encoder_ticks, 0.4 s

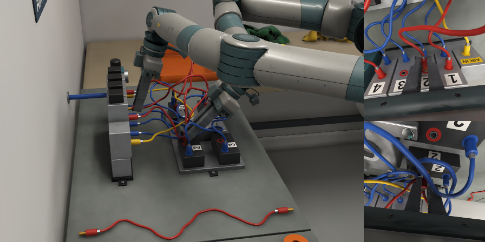R joints 93 29 -109 131 -143 82 -77, 595 -74 928, 67 10 -74, -15 99 -1, 13. L joints 96 -7 -93 57 80 -84 73, 744 -125 993, 30 4 -95, -14 99 -1, 13. Torso joints 686. Base. Camera 628 1043 1583, -1 -88 -48, -100 1 0
3109,2381,803,3537,423,2976,1168,13,3135,1966,985,2694,2962,1093,2877,13,686,0,0,2048

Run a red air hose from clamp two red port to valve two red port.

3127,2385,813,3534,465,2974,1155,0,3136,1964,983,2691,2959,1094,2877,0,685,0,0,2048
